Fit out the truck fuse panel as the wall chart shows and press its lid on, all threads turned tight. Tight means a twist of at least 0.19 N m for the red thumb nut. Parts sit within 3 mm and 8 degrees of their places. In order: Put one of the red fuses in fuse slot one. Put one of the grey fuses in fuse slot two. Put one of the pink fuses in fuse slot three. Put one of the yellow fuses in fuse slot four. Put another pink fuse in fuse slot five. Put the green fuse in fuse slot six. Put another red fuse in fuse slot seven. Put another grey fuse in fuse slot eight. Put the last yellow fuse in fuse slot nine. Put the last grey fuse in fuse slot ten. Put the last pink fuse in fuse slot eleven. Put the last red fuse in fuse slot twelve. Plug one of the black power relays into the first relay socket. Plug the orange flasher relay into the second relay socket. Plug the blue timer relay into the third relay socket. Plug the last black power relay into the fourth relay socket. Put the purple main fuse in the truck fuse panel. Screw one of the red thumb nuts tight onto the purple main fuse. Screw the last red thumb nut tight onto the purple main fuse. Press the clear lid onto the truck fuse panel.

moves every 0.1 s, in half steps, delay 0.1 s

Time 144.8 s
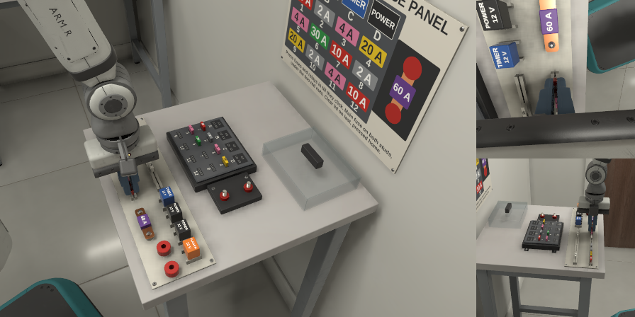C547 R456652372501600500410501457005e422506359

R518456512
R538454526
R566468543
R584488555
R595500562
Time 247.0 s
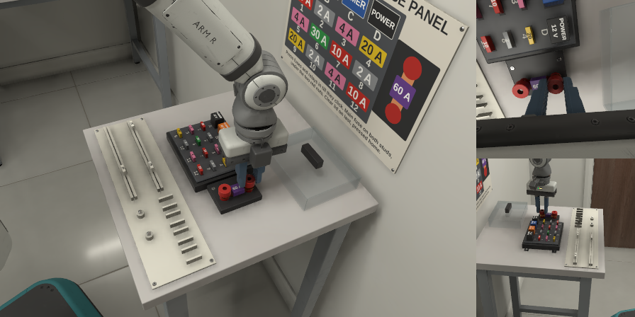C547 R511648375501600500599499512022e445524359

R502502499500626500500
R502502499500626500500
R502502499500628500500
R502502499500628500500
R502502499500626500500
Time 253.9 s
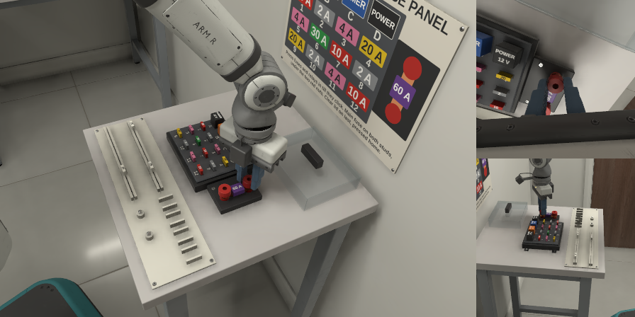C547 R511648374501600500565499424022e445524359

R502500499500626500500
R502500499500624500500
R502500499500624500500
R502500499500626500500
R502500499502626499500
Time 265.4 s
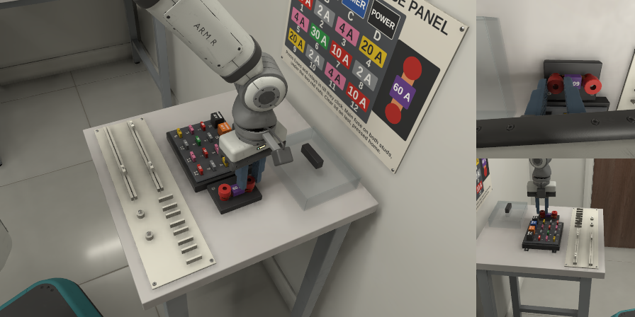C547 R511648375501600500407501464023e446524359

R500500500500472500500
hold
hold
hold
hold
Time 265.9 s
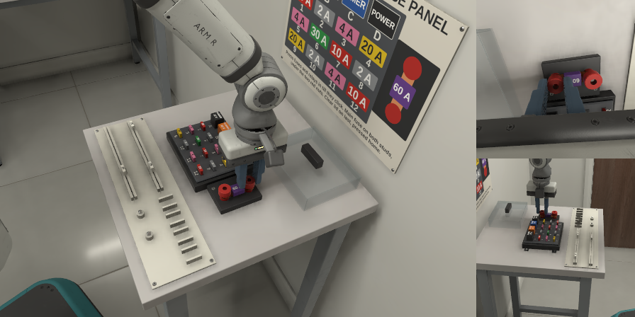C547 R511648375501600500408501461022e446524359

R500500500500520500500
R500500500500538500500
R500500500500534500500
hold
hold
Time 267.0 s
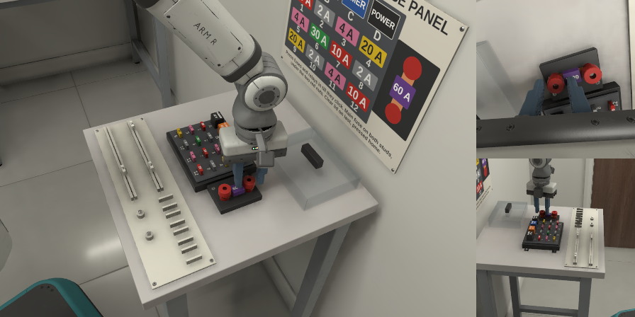C547 R511648375501600500402501478034e446524359

R500494500
R500482500
R502470499
R510450503500494500500
R521440509500488500500
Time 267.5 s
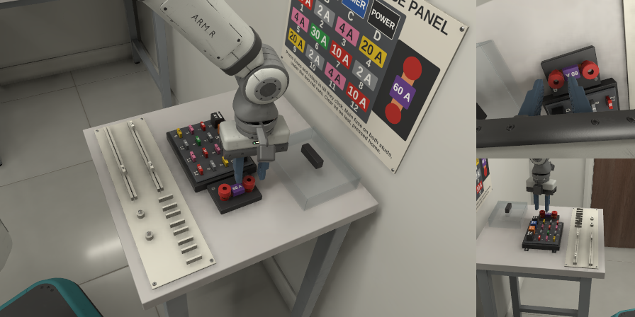C547 R512643375501600500403501478034e443522358

R551454525500486500500
R579480538500486500500
R597500546500484500500
R597500546500484500500
R590498542500484500500
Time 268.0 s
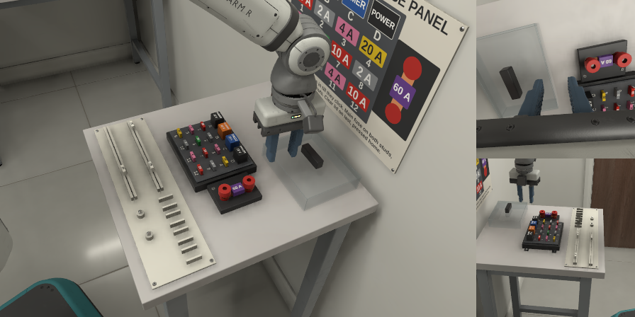C547 R530636383501600500406500465034e451532362

R579500538502484499500
R558510527501484497500
R534514517501486497500
R516510507
hold
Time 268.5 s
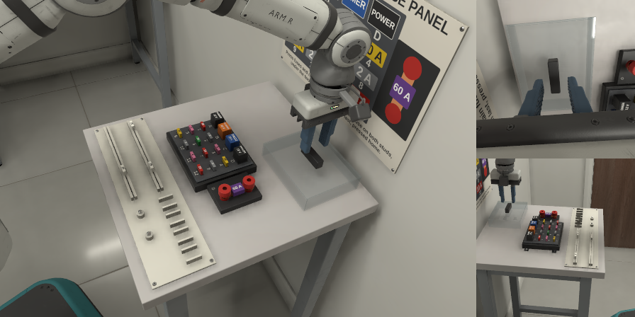C547 R543638390501600500411501454034e459545366

R499500498500500500500
hold
hold
hold
R500512500
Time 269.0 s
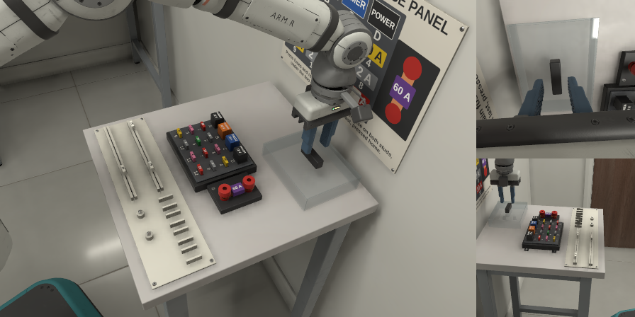C547 R543638389501600500411501454034e459545366

R498526501
R498536501500502500500
R498534501500502500473
R500522500
R500510500
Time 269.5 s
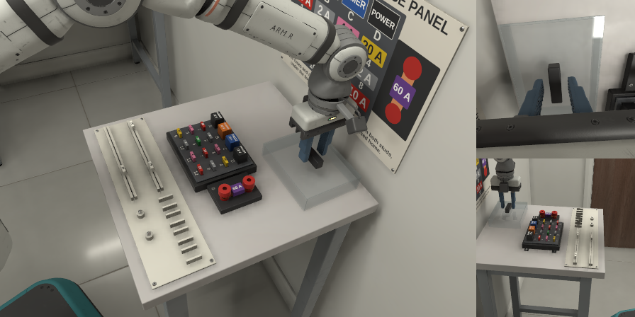C547 R543646390501600500411501455031e461548366

hold
R499500498
hold
R500496500
R500484500
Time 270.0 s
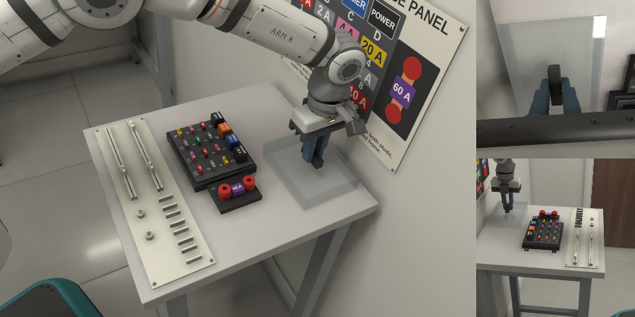C547 R543646389501600500411501455016e461548366

R500466500
R500436500
R492416501
R460424507
R422450515500502500500
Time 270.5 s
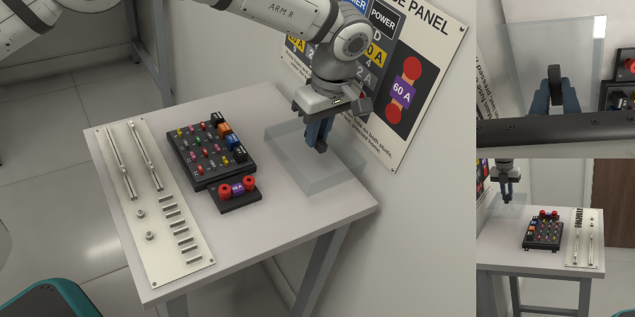C547 R540631390501600500411501455016e456539365

R397476521
R388490522
R386498521
R387500523
R385498524
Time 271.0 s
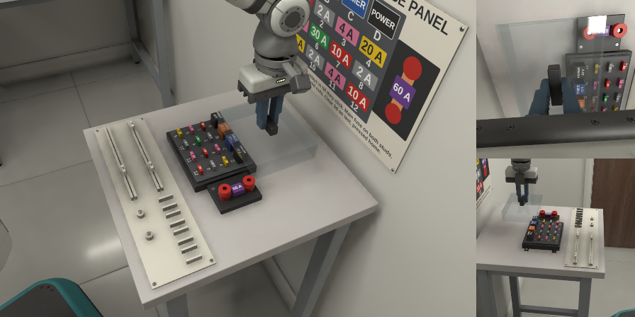C547 R513629396502600500410502456016e439520367

R388502522498502501500
R405512520
R427526516
R458536508501500502500
R484536502
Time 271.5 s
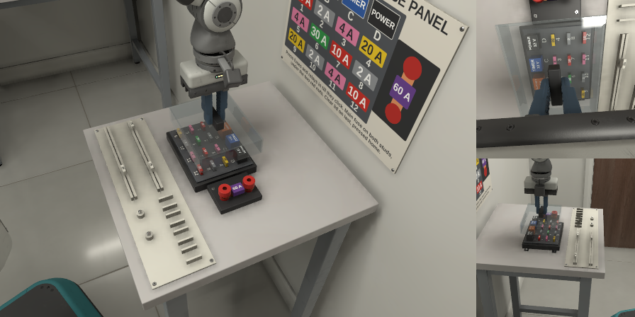C547 R492633401502600500410501456016e429513369

R497522499
hold
R500498500
hold
hold
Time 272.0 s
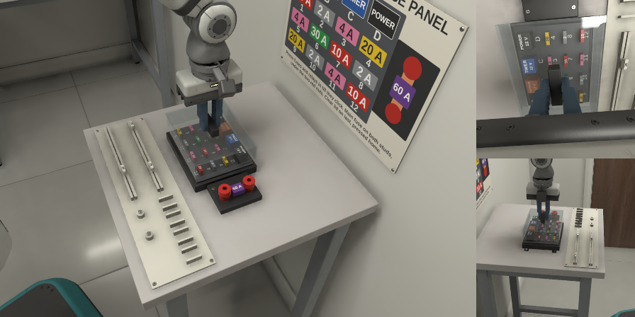C547 R492636401501600500410501456016e430514369

R500508500
R500518500
R500524500
R500522500
R499520498
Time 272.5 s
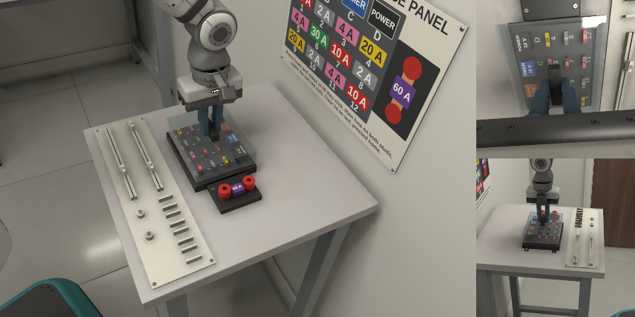C547 R492640401501600500410501456016e432516370

R499518498
R500510500
R500500500
R500496500
hold
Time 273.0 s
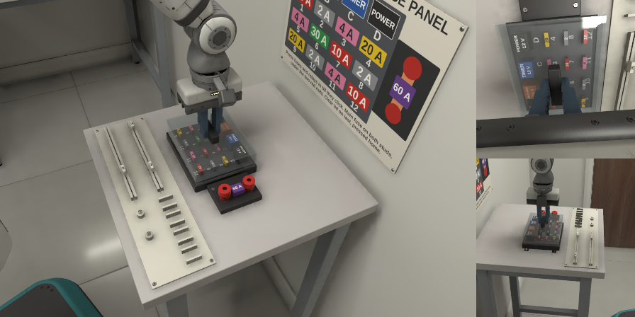C547 R492641401501600500410501457016e432516370

hold
R500498500500500500518
R500500500
hold
hold
R499498498
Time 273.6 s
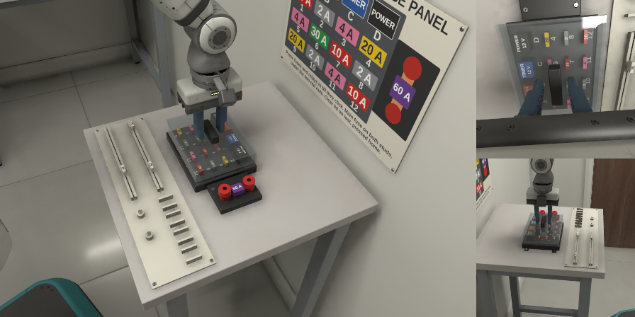C547 R492641401501600500410501457034e432516370

R499494498
R500480500
R500460500
R492430497
R483408489
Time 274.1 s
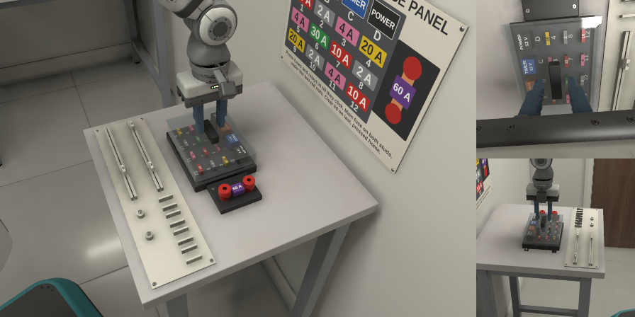C547 R492633400501600500410501457034e428513368

R463402482
R449412475
R450434477
R463456482
R482480492
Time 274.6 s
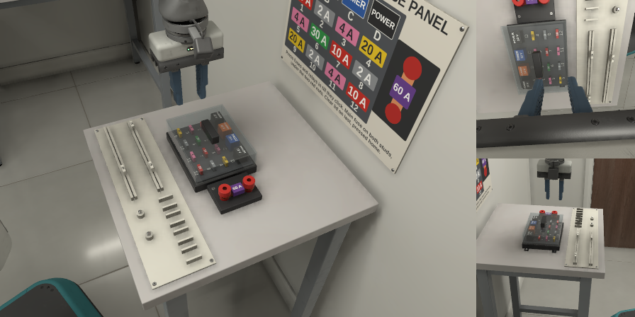C547 R481614395501600501410502457034e412502360

hold
R500500500
hold
hold
hold
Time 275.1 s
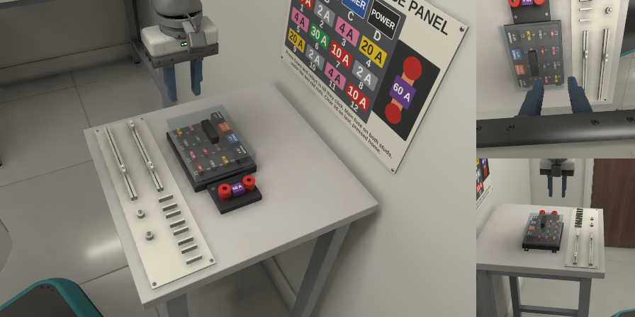C547 R481613395501600500410501457034e411502360

hold
hold
hold
hold
hold
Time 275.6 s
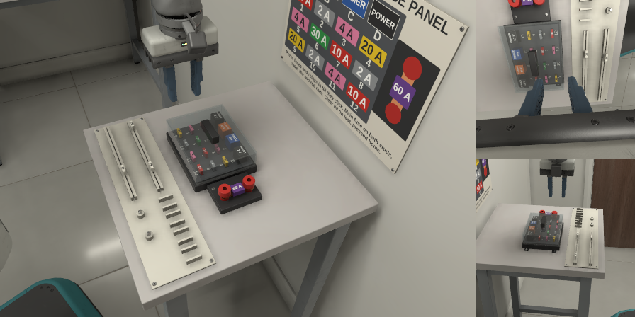C547 R481613395501600500410501457034e411502360

done
